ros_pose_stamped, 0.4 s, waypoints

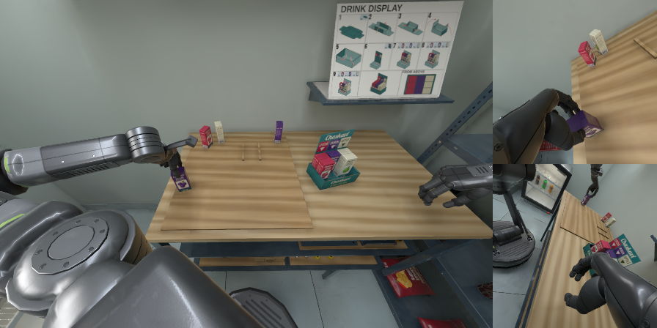R 586 -247 134, 0 -1 -100, -26 97 -1, 31, tips 15 24 124, 24 70 126, 7 70 126, -10 40 66, -22 39 60. L 264 490 113, 0 -1 -100, -61 -79 0, 28, tips 15 -23 124, 24 -66 125, 6 -67 125, -10 -41 65, -21 -39 59. Base. Head 35 43. Camera 74 48 544, 58 41 -70, 57 -82 -2
right_pose: {position: {x: 0.5857, y: -0.2471, z: 0.1341}, orientation: {x: 0.130, y: -0.992, z: 0.004, w: 0.000}}
right_gripper: {position: 0.0311}
right_thumb: {thumb_x: 0.0153, thumb_y: 0.0236, thumb_z: 0.1242}
right_index: {index_x: 0.0235, index_y: 0.0697, index_z: 0.1257}
right_middle: {middle_x: 0.0069, middle_y: 0.0697, middle_z: 0.1258}
right_ring: {ring_x: -0.0101, ring_y: 0.0400, ring_z: 0.0659}
right_little: {little_x: -0.0216, little_y: 0.0392, little_z: 0.0597}
left_pose: {position: {x: 0.2642, y: 0.4903, z: 0.1128}, orientation: {x: 0.947, y: -0.320, z: 0.001, w: 0.003}}
left_gripper: {position: 0.0283}
left_thumb: {thumb_x: 0.0153, thumb_y: -0.0232, thumb_z: 0.1242}
left_index: {index_x: 0.0239, index_y: -0.0664, index_z: 0.1251}
left_middle: {middle_x: 0.0059, middle_y: -0.0666, middle_z: 0.1252}
left_ring: {ring_x: -0.0101, ring_y: -0.0405, ring_z: 0.0648}
left_little: {little_x: -0.0212, little_y: -0.0394, little_z: 0.0586}
base: {forward: 0.0000, left: 0.0000, turn_left: 0.000}
head: {pan: 0.602, tilt: 0.754}

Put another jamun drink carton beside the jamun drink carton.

right_pose: {position: {x: 0.5861, y: -0.2472, z: 0.1340}, orientation: {x: 0.130, y: -0.992, z: 0.003, w: 0.000}}
right_gripper: {position: 0.0309}
right_thumb: {thumb_x: 0.0151, thumb_y: 0.0235, thumb_z: 0.1242}
right_index: {index_x: 0.0235, index_y: 0.0699, index_z: 0.1257}
right_middle: {middle_x: 0.0069, middle_y: 0.0698, middle_z: 0.1258}
right_ring: {ring_x: -0.0102, ring_y: 0.0400, ring_z: 0.0657}
right_little: {little_x: -0.0213, little_y: 0.0393, little_z: 0.0592}
left_pose: {position: {x: 0.2704, y: 0.4876, z: 0.1326}, orientation: {x: 0.947, y: -0.321, z: -0.001, w: 0.003}}
left_gripper: {position: 0.0133}
left_thumb: {thumb_x: 0.0163, thumb_y: -0.0379, thumb_z: 0.1208}
left_index: {index_x: 0.0227, index_y: -0.0594, index_z: 0.1238}
left_middle: {middle_x: 0.0059, middle_y: -0.0606, middle_z: 0.1232}
left_ring: {ring_x: -0.0100, ring_y: -0.0405, ring_z: 0.0607}
left_little: {little_x: -0.0202, little_y: -0.0393, little_z: 0.0557}
base: {forward: 0.0001, left: -0.0002, turn_left: 0.000}
